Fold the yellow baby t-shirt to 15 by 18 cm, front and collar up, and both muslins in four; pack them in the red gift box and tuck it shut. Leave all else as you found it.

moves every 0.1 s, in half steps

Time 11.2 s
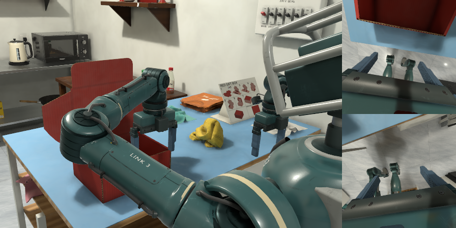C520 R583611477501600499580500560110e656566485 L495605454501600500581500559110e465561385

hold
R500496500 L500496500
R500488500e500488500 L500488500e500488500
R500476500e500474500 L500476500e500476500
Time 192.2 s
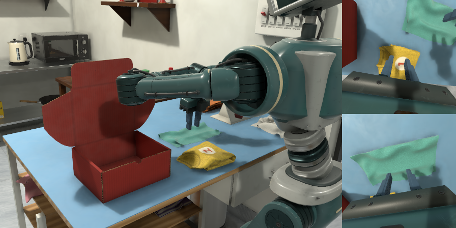C520 R532626582500600500577500564040e607564586 L527613530498599516577491563030e478559465

R497536501
R497538501
R497538501
R497538501500500500500
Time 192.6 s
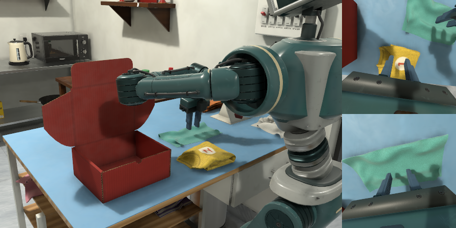C520 R532634582500600500577500564040e606568584 L527613530498599516577491563030e478559465

R496538502
R496530502
R500522500
R500510500500500500500
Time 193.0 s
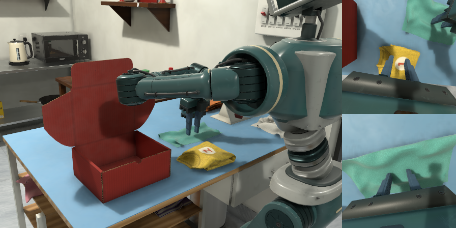C520 R531641582500600500577500564040e604571582 L527613530498599516577491563030e478559465

hold
hold
hold
R500502500
R500504500
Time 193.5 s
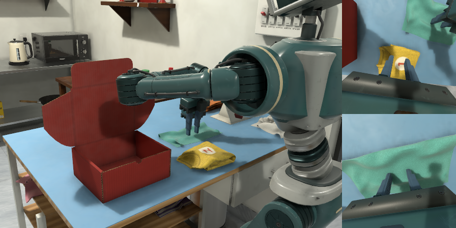C520 R531642582500600500577500564040e604571582 L527613530498599516577491563030e478559465

R500506500
R500506500
R500508500
R500508500
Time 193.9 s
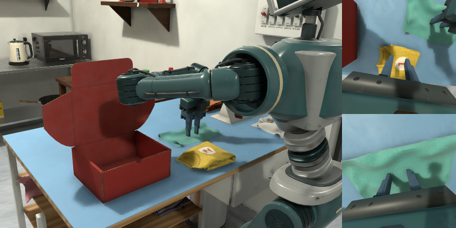C520 R531643582500600500577500564040e604572582 L527613530498599516577491563030e478559465

hold
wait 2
R500508500500500500490
R500506500500500500490
R502506501498500499490
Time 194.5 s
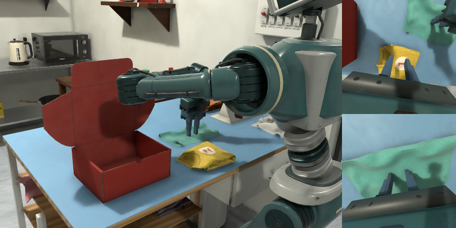C520 R531643582500600500577499564030e604572582 L527613530498599516577491563030e478559465

R502508501498500499490
R500508500500500500490
R501506498500500500490
R501506498500500500490
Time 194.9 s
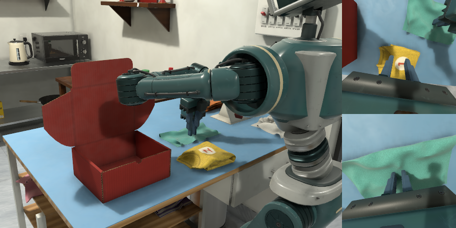C520 R531643582500600500577499564015e603572582 L527613530498599516577491563030e478559465

R502508501500500500493
R502508501500500500495
hold
hold
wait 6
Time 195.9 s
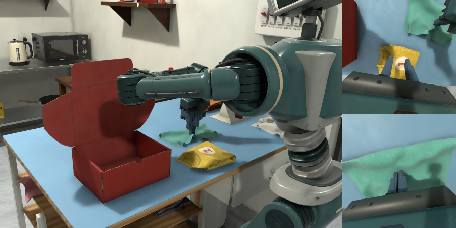C520 R531643582500600500577500564002e604572582 L527613530498599516577491563030e478559465

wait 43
R503506499498502499540
R503506499498502499540
R502506501500500500540
hold
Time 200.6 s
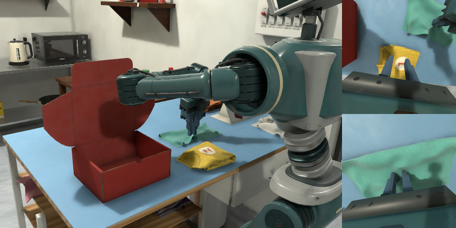C520 R531643582500600500577500564017e604572582 L527613530498599516577491563030e478559465

hold
hold
hold
hold
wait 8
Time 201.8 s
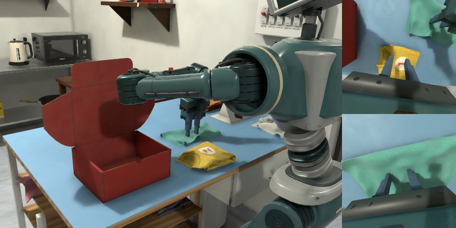C520 R531643582500600500577500564043e604572582 L527613530498599516577491563030e478559465

R502492501500500500507
R505480503498500499500
R506466506
R510456507
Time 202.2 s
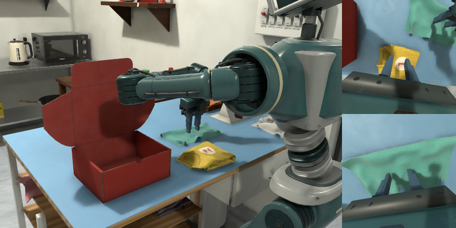C520 R532637583500600500577500564043e605570583 L527613530498599516577491563030e478559465

R518452512
R527456520
R534466525
R536474526
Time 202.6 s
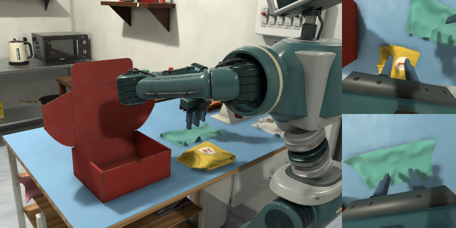C520 R538628587500600500577500564050e611565588 L527613530498599516577491563030e478559465

R536486526
R537498527500500500500
R539502528
R541500529
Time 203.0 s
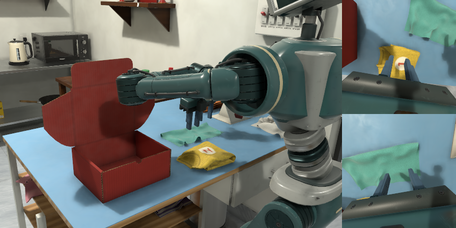C520 R547627594500600500577500564050e620564591 L527613530498599516577491563030e478559465

R544500532
R544502532
R536502526
R526500519
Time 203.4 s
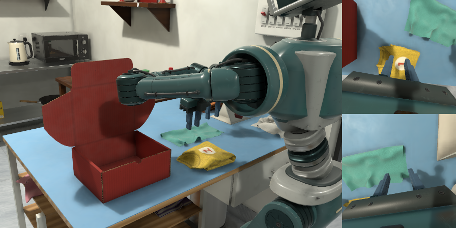C520 R555628599500600499577500564050e628563593 L527613530498599516577491563030e478559465

R513500509
R503500502
hold
hold
R502506501500500500489
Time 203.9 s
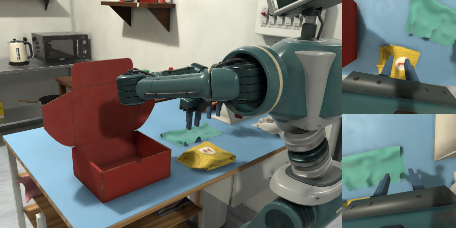C520 R556627600500600499577500564050e630563593 L527613530498599516577491563030e478559465

R504514501
R506524502
R506530502
R506532502503500499500
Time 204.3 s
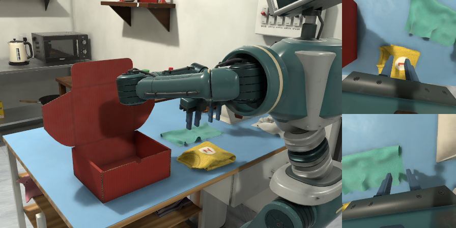C520 R557632601500600499577500564039e630565593 L527613530498599516577491563030e478559465

R505532503
R505530503
R508530503
R506526502
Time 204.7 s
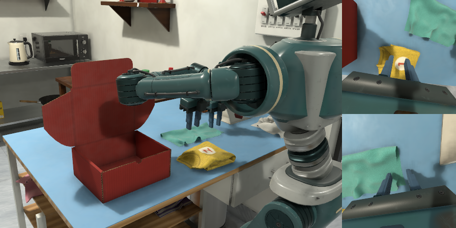C520 R559639601500600500577500564039e631568592 L527613530498599516577491563030e478559465

R503518502
hold
R501502498
hold
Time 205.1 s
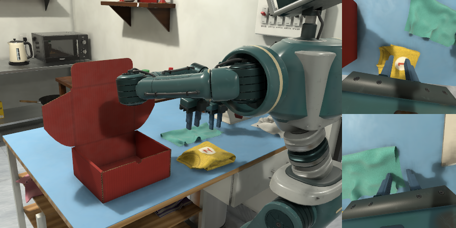C520 R559641601500600500577499564039e631569592 L527613530498599516577491563030e478559465

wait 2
R500502500
R500504500
R500506500
R500506500
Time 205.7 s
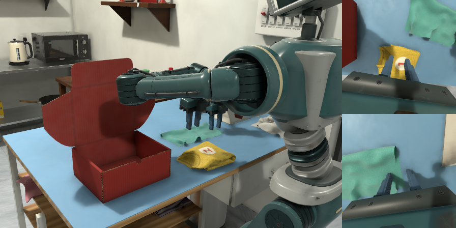C520 R559642601500600500577499564039e631569592 L527613530498599516577491563030e478559465

R500506500
R500506500
hold
hold
R498506499500500500461
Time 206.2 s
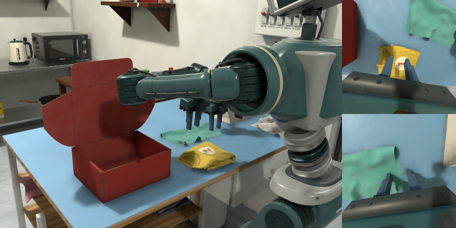C520 R559643601500600500577500564039e631570592 L527613530498599516577491563030e478559465

R495504497
R491504492
R489504491
R493504493
